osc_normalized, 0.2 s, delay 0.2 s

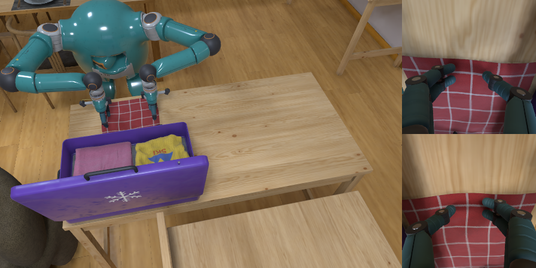R 440 -50 23, -1 -1 -100, -100 0 1, 46, tips 0 -32 145, 12 31 147, -12 31 146. L 438 166 24, 0 -1 -100, 100 0 0, 46, tips 0 32 146, 12 -31 146, -12 -31 146. Base. Camera 1424 168 1097, -60 14 -79, 21 98 1

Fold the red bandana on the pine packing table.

[-0.001, 0.000, -0.014, 0.000, 0.000, 0.000, 0.27, 0.000, 0.000, 0.000, 0.000, 0.000, 0.000, 0.000, 0.000, 0.000, 0.000, -0.001, -0.013, 0.000, 0.000, 0.000, 0.27, 0.000, 0.000, 0.000, 0.000, 0.000, 0.000, 0.000, 0.000, 0.000, 0.000, 0.000, 0.000]
